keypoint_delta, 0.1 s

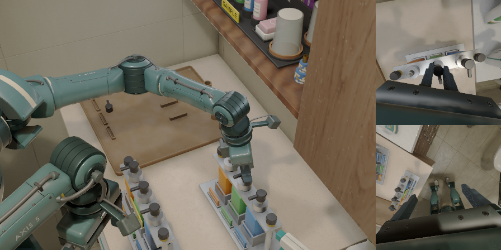R -161 710 472, 0 100 0, -39 0 -92, 110. L 125 890 801, 21 98 1, 0 1 -100, 23. Base. Camera 1063, -1 67 74, 100 2 0

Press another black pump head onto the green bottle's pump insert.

R500500500 L500509500500500509500500491 B500500500
